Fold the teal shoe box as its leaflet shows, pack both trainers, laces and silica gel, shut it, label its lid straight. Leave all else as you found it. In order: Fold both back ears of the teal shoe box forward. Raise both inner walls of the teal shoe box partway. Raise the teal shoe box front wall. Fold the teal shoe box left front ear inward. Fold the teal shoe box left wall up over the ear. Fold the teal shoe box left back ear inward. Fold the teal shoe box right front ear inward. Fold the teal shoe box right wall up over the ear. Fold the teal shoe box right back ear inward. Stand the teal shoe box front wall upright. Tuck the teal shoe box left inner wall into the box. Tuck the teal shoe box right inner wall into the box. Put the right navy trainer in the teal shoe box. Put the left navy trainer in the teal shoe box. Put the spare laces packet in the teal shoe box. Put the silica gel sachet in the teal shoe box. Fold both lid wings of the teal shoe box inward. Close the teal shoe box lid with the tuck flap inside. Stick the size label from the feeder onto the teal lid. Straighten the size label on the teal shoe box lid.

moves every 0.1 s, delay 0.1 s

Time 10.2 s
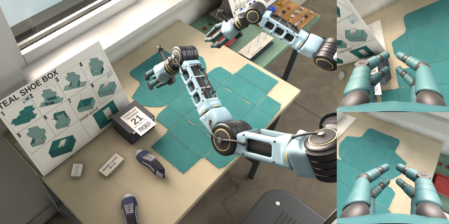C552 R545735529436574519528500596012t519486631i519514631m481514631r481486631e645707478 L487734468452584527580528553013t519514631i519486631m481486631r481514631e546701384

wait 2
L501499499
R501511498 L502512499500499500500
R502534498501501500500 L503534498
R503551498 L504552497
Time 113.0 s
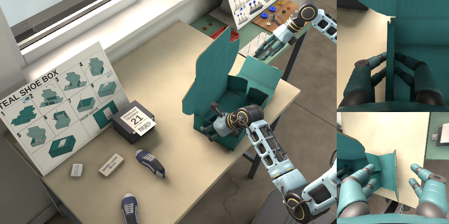C552 R597735510453588494560537571073t518455631i519545631m481545631r481455631e689715480 L538762435450580533559504581006t518509629i519487630m481488630r481510628e598730349

R465503449517496480500
R468513450514496485500
R470522451511496490500
R473527454507497493500
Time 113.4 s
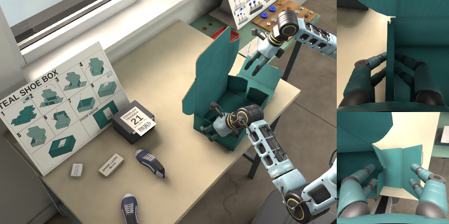C552 R586737493475596511561507579073t518455631i519545631m481545631r481455631e671713483 L538762435450580533559504581006t518509629i519487630m481488630r481510628e598730349

R481532466504498497500
R489535480
R493534487
R492530487
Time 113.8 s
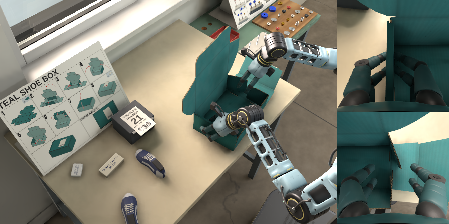C552 R579748482480597516560499580073t518455631i519545631m481545631r481455631e664716478 L538762435450580533559504581006t518509629i519487630m481488630r481510628e598730349

R489521484
R487512481
R486505479
R486501479
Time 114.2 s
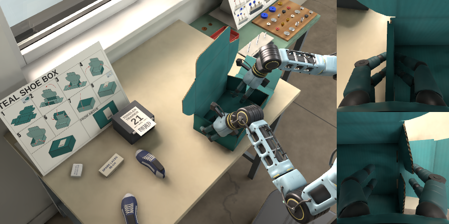C552 R575756476479597516560500580073t518455631i519545631m481545631r481455631e662719473 L538762435450580533559504581006t518509629i519487630m481488630r481509628e598730349

R489500484
R492499489
hold
hold
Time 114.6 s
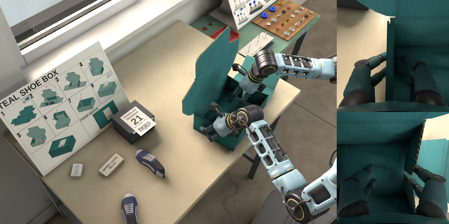C552 R571756471479597515560500580073t518455631i519545631m481545631r481455631e657719470 L538762435450580533559504581006t518509629i519487630m481488630r481509628e598730349

hold
R506488507
R512474515e506493514
R517459521e507490519
